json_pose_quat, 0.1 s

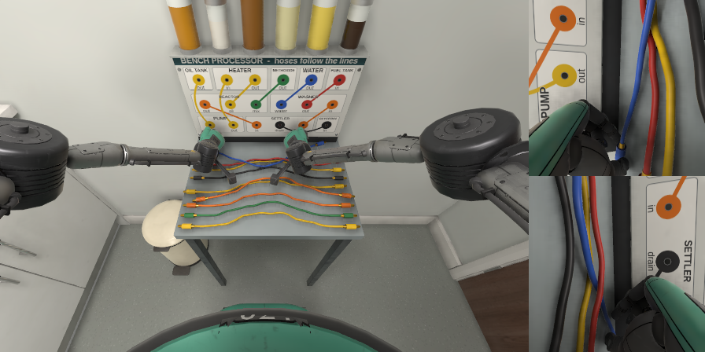R 642 -136 12, 42 -57 -70, 85 51 10, 8, tips 12 30 124, 16 64 126, 6 43 74, -10 40 66, -21 39 59. L 642 204 12, 40 59 -70, -86 50 -8, 10, tips 12 -29 124, 15 -65 125, 6 -44 74, -10 -41 66, -21 -39 59. Base. Head 0 50. Camera 100 0 579, 60 0 -80, 0 -100 0
{"right": {"position": [0.642, -0.136, 0.012], "rotation": [0.357, 0.471, 0.793, -0.151], "gripper": 0.008, "thumb": [0.012, 0.030, 0.124], "index": [0.016, 0.064, 0.126], "middle": [0.006, 0.043, 0.074], "ring": [-0.010, 0.040, 0.066], "little": [-0.021, 0.039, 0.059]}, "left": {"position": [0.642, 0.204, 0.012], "rotation": [0.351, -0.476, 0.791, 0.159], "gripper": 0.010, "thumb": [0.012, -0.029, 0.124], "index": [0.015, -0.065, 0.125], "middle": [0.006, -0.044, 0.074], "ring": [-0.010, -0.041, 0.066], "little": [-0.021, -0.039, 0.059]}, "base": [0.000, 0.000, 0.000], "head": [0.002, 0.873]}

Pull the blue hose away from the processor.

{"right": {"position": [0.642, -0.137, 0.009], "rotation": [0.355, 0.471, 0.793, -0.150], "gripper": 0.002, "thumb": [0.015, 0.034, 0.125], "index": [0.015, 0.058, 0.126]}, "left": {"position": [0.643, 0.206, 0.007], "gripper": 0.002, "thumb": [0.015, -0.035, 0.124], "index": [0.015, -0.061, 0.125]}}
